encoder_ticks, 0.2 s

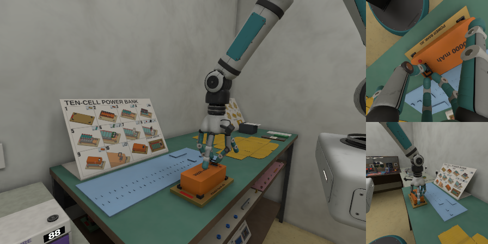R joints 5 14 130 1 36 2, 448 -33 88, 0 1 -100, 99 -13 -1, 21, tips 0 -18 147, 109 -36 133, 11 15 146, -11 15 146, -106 -35 135. Torso joints 647. Base. Camera 221 526 305, 53 -83 -16, -84 -54 3
2107,2208,3533,2054,2454,2067,21,0,-18,147,109,-36,133,11,15,146,-11,15,146,-106,-35,135,647,0,0,2048

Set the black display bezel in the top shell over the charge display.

2107,2220,3527,2055,2457,2067,6,0,-15,145,109,-36,133,10,13,145,-10,14,145,-106,-35,135,647,0,0,2048
